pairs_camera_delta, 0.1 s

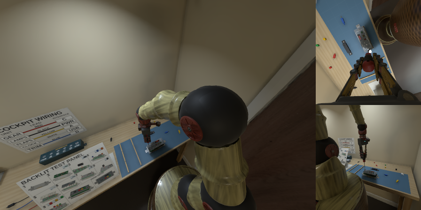R -76 239 768, 0 71 70, 12 70 -70, 31. Base. Camera 1779, 0 -71 -71

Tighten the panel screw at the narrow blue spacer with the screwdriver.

position x=+1 y=+0 z=-1 rotation rx=+0.0 ry=-22.6 rz=-21.9 grip=-9 | base forward=+0 left=+0 turn_left=+0.0
